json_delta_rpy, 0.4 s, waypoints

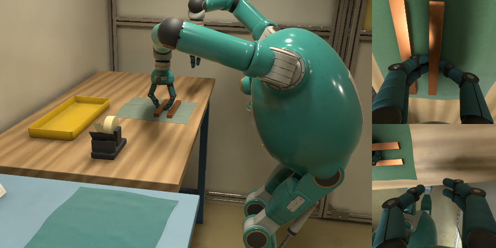R 396 -200 1011, 1 0 -100, -1 -100 -1, 34, tips 0 -27 145, 12 25 146, -12 25 146. L 487 -3 877, 0 0 -100, 100 -1 0, 14, tips 0 16 145, 12 -16 146, -12 -16 146. Base. Camera 147 1428 1364, 16 -92 -36, -98 -18 3

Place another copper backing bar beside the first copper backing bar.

{"right": {"position": {"x": -0.2, "y": 0.1, "z": 0.1}, "grip": 0.28, "thumb": {"thumb_x": 0.0, "thumb_y": -0.4, "thumb_z": 0.0}, "index": {"index_x": 0.0, "index_y": 0.4, "index_z": 0.1}, "middle": {"middle_x": 0.0, "middle_y": 0.4, "middle_z": 0.1}}, "left": {"position": {"x": -0.2, "y": 0.1, "z": 1.3}, "grip": 0.18, "thumb": {"thumb_x": 0.0, "thumb_y": 4.8, "thumb_z": 0.0}, "index": {"index_x": 0.0, "index_y": -4.5, "index_z": -0.1}, "middle": {"middle_x": 0.0, "middle_y": -4.5, "middle_z": -0.1}}, "base": {"forward": 0.0, "left": 0.1, "turn_left": 0.0}}
